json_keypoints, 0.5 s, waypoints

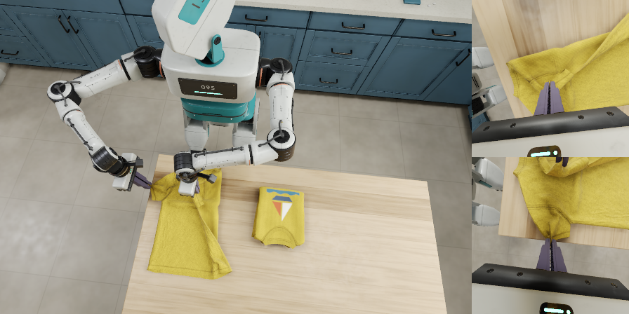R 445 -219 31, 0 26 -97, 100 -2 -1, 4. L 448 -21 53, 0 2 -100, 100 -4 0, 3. Base. Camera 771 170 1155, -40 -5 -92, -11 99 0
{"right": {"points": [445.7, -249.7, 147.3, 433.7, -218.7, 31.4, 457.2, -219.3, 31.2]}, "left": {"points": [447.7, -23.2, 172.9, 459.3, -21.8, 52.9, 436.5, -20.8, 52.9]}, "base": [0.0, 0.0, 0.000]}

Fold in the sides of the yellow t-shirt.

{"right": {"points": [445.7, -249.6, 147.3, 435.1, -218.6, 31.4, 455.8, -219.1, 31.3]}, "left": {"points": [448.7, -26.5, 197.3, 458.8, -9.4, 78.5, 438.0, -6.6, 79.0]}, "base": [-0.1, 0.0, 0.000]}
